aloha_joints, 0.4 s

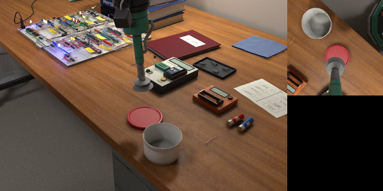R joints 86 67 12 64 -2 32 -84, 97 -555 97, -1 -10 -99, 0 99 -10, 40. Torso joints 846. Camera -490 -608 470, 83 7 -56, 9 -100 0
[1.495, 1.167, 0.204, 1.109, -0.033, 0.561, -1.469, 1.00, 0.846]

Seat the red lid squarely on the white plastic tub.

[1.477, 1.260, 0.189, 1.025, -0.032, 0.560, -1.451, 1.00, 0.846]
